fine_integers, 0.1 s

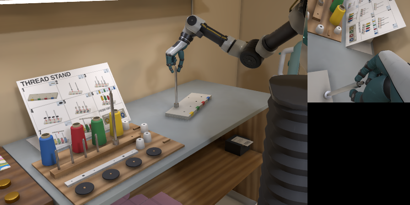R 543 -418 213, -1 -1 -100, 81 59 -1, 7, tips 15 31 124, 15 63 125, 6 43 73, -10 40 66, -21 39 59. Base. Camera 233 861 523, 30 -89 -34, -95 -30 -5
54274,-41797,21297,-14196,-28016,226,657,1481,3122,12413,1549,6276,12522,597,4280,7340,-1033,3981,6607,-2136,3925,5938,0,0,0

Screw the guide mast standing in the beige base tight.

54378,-41726,21320,-8788,-30131,89,200,1480,3511,12412,1549,5886,12519,576,4310,7391,-1044,3988,6597,-2104,3921,5958,-7,-6,-1
